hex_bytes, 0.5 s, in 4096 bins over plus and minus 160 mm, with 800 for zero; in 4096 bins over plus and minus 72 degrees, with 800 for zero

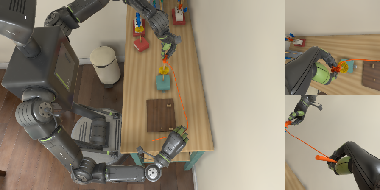R 109 856 293, 58 44 68, 29 -90 34, 0, tips 15 43 124, 23 49 125, 6 48 125, -10 43 56, -22 42 51. L 56 775 646, -25 94 -23, -71 -34 -61, 13, tips 12 -31 124, 23 -57 124, 6 -61 125, -10 -42 56, -22 -42 51. Base. Camera 1056, -7 87 48, 100 8 0

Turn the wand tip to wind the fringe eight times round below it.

83681B828800800800FFF8008008008008008008008008008008008008008008007FA7FD7FB808A281F4FFF82B7EF7FB8087EF80B800800800800800800800800800800800800
